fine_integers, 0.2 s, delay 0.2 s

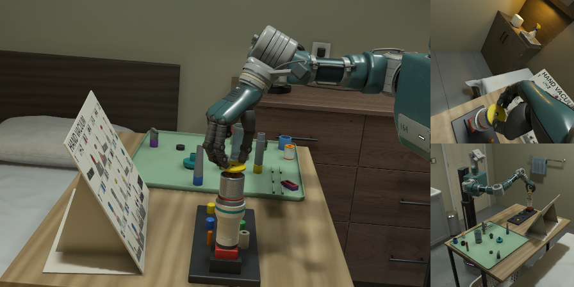R 577 165 244, -6 4 -100, 94 34 -4, 28, tips 15 25 124, 23 67 125, 6 69 125, -10 42 59, -22 41 54. Base. Camera 880 1192 615, -24 -92 -31, -97 23 7
57663,16466,24443,-17648,-25094,45,2828,1527,2491,12424,2342,6719,12478,640,6919,12522,-1026,4207,5930,-2151,4063,5358,0,0,0

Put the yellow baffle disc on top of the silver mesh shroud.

57736,16475,24144,-17655,-25092,44,2494,1537,2692,12393,2340,6702,12476,632,6653,12456,-1036,4205,5944,-2101,4066,5307,-4,-3,0
